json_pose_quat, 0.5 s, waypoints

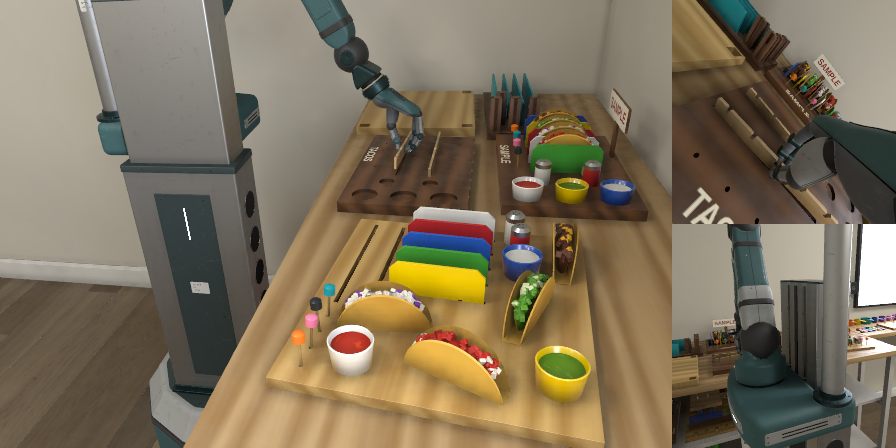R 27 -475 46, -9 1 -100, 2 -100 -1, 2, tips 16 39 125, 22 56 126, 5 55 125. Base. Camera -1197 -574 495, 86 19 -46, 18 -98 -6
{"arm": {"position": [0.027, -0.475, 0.046], "rotation": [0.004, -0.999, -0.012, 0.043], "gripper": 0.002, "thumb": [0.016, 0.039, 0.125], "index": [0.022, 0.056, 0.126], "middle": [0.005, 0.055, 0.125]}, "base": [0.000, 0.000, 0.000]}

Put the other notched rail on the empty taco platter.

{"arm": {"position": [0.029, -0.476, 0.042], "rotation": [0.003, -0.999, -0.012, 0.042], "gripper": 0.001, "thumb": [0.015, 0.044, 0.123], "index": [0.021, 0.052, 0.124], "middle": [0.004, 0.056, 0.125]}, "base": [0.001, 0.000, 0.000]}
